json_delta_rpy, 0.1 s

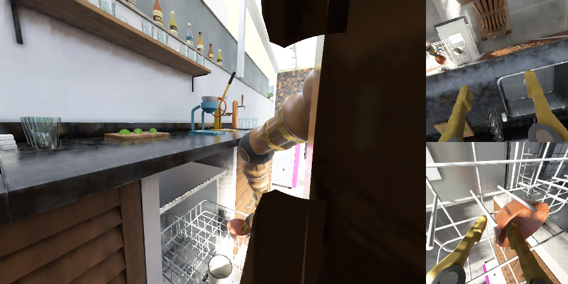R 309 -662 310, 38 -34 -86, 85 -24 47, 40. L 428 -41 1005, 0 0 -100, 0 100 0, 100. Camera 137 -78 822, 53 -83 -14, -84 -54 1

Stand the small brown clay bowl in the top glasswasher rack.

{"right": {"position": {"x": -0.6, "y": 0.1, "z": 0.4}}}
